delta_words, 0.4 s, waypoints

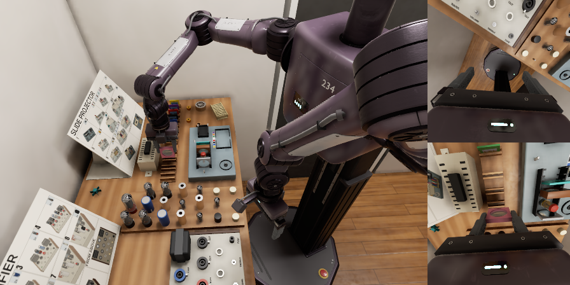R -216 738 671, -1 100 0, 100 1 4, 53. L 108 667 342, 0 100 0, -47 0 88, 110. Base. Camera 864, -3 73 69, 100 4 0

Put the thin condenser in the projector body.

R right 113 up 29 away 68 tipaway 0 close 11 L away 1
